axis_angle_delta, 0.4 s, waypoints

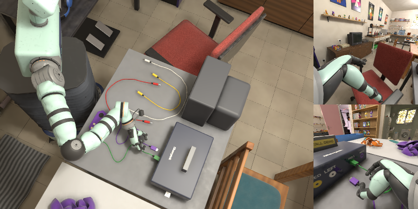R 458 -480 38, 67 -22 -71, -32 -95 -1, 14, tips 14 21 91, 14 58 92, 6 36 62. L 480 280 235, 36 -67 -65, -89 -45 -3, 81, tips 13 10 103, 18 -89 104, 3 -89 105. Base. Camera 398 -811 1305, 10 38 -92, 99 -13 5

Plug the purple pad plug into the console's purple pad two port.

right position: 0.1 -0.1 -0.2; rotation: 0.19 0.79 -0.58 1.2; gripper: 1.3; thumb: 0.0 0.1 0.0; index: 0.0 -0.1 0.0; middle: 0.0 0.0 0.0
left position: 0.0 0.0 0.0
base: 0.0 0.0 0.0
